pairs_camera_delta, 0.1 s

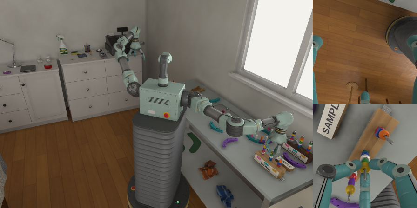R 704 288 1385, -2 87 49, -91 19 -38, 16, tips 0 -15 146, 14 8 147, -14 8 146. L -185 -414 2057, -2 87 49, 94 18 -29, 142, tips 0 82 147, 71 -41 147, -71 -41 147. Base. Camera 1044, 2 -87 -49

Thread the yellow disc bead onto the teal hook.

R: position x=+0 y=+0 z=+0 grip=-14 thumb thumb_x=+0 thumb_y=+1 thumb_z=+0 index index_x=-1 index_y=+0 index_z=+0 middle middle_x=+2 middle_y=+0 middle_z=+0 | L: position x=+0 y=+0 z=+0 | base forward=+0 left=+0 turn_left=+0.0
